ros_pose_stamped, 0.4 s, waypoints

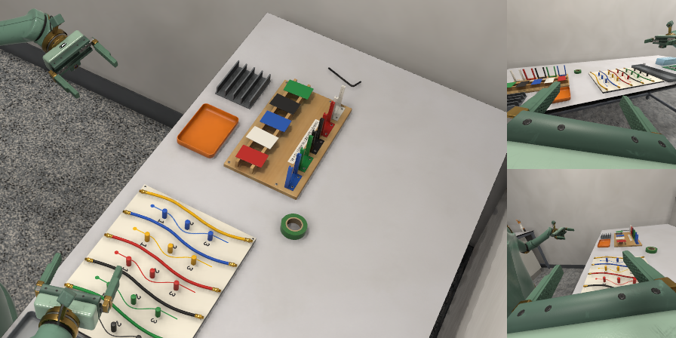R 316 -371 208, 59 80 -9, 81 -59 7, 110. L 491 180 143, 40 -91 -8, -89 -37 -25, 110. Camera 122 -1245 1583, 33 55 -76, 91 -39 11
right_pose: {position: {x: 0.3160, y: -0.3710, z: 0.2083}, orientation: {x: -0.647, y: -0.358, z: -0.611, w: 0.281}}
right_gripper: {position: 0.1100}
left_pose: {position: {x: 0.4908, y: 0.1802, z: 0.1427}, orientation: {x: 0.558, y: -0.477, z: 0.610, w: 0.296}}
left_gripper: {position: 0.1100}

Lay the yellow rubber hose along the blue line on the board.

right_pose: {position: {x: 0.3137, y: -0.3711, z: 0.2541}, orientation: {x: -0.647, y: -0.359, z: -0.611, w: 0.281}}
left_pose: {position: {x: 0.4891, y: 0.1812, z: 0.1902}, orientation: {x: 0.559, y: -0.478, z: 0.611, w: 0.295}}
